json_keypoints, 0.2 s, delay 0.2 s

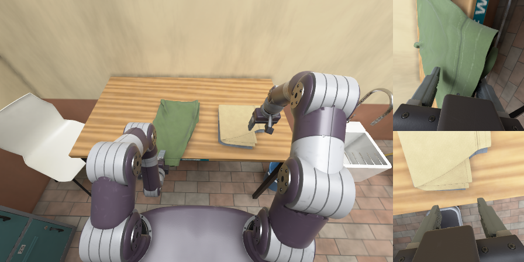R 509 -279 990, 17 1 -99, 0 -100 -1, 67. L 446 183 799, 88 0 -47, -47 4 -88, 65. Base. Camera 17 0 1608, 60 1 -80, 1 -100 0
{"right": {"points": [488.5, -279.8, 1108.7, 508.7, -235.7, 990.6, 508.8, -322.6, 990.2]}, "left": {"points": [340.5, 183.2, 855.4, 426.2, 184.6, 761.2, 466.3, 181.4, 836.1]}, "base": [0.0, 0.0, 0.000]}

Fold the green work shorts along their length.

{"right": {"points": [488.4, -279.9, 1108.6, 508.7, -235.8, 990.6, 508.8, -322.8, 990.1]}, "left": {"points": [334.0, 182.6, 863.9, 423.7, 183.7, 777.3, 455.8, 181.2, 837.2]}, "base": [0.1, 0.0, 0.000]}
